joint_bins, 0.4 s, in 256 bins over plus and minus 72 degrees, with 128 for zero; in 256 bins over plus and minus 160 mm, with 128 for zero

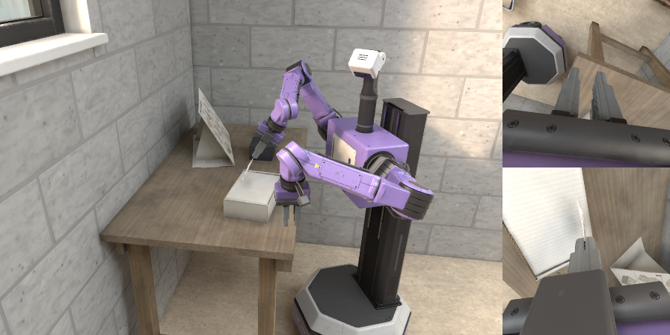R joints 150 9 63 97 -32 -97 40, 470 -19 197, 44 -24 -86, 76 -41 50, 0. L joints 127 69 73 95 -18 -135 -22, 467 372 149, -5 -10 -99, 98 -18 -3, 20. Torso joints 568. Base. Camera 826 1336 801, -22 -88 -43, -97 24 0

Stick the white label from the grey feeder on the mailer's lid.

128 127 127 127 129 128 130 1 113 103 137 111 133 144 116 54 127 128 128 128
